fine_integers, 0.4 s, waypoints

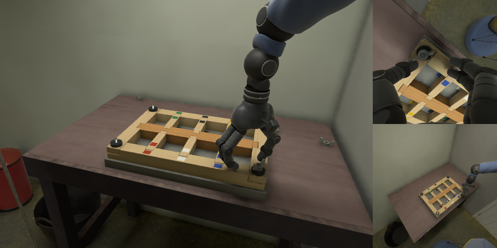R 383 -633 100, 0 0 -100, -43 90 0, 67, tips 0 -49 169, 15 41 170, -15 41 170. Base. Camera -218 -532 499, 89 10 -45, 12 -99 3
38278,-63299,10032,6898,-30639,-51,6747,0,-4903,16860,1517,4098,16958,-1517,4090,17008,0,0,0

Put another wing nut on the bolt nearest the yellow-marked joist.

39012,-62530,12748,6561,-30709,-77,6207,0,-4311,16864,1517,4090,16966,-1517,4134,16993,0,0,0
